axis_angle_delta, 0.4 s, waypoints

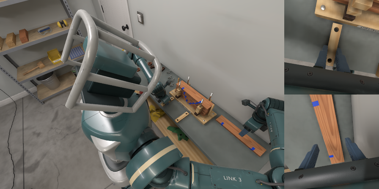R 545 -296 71, 0 0 -100, 100 0 0, 66. L 362 113 16, 34 1 -94, 1 -100 0, 21. Base. Camera 6 -294 750, 27 59 -76, 84 -53 -11

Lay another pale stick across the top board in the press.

right position: 0.0 0.0 0.0
left position: 0.2 -0.1 15.2; rotation: -0.94 -0.33 -0.12 0.1; gripper: 0.0
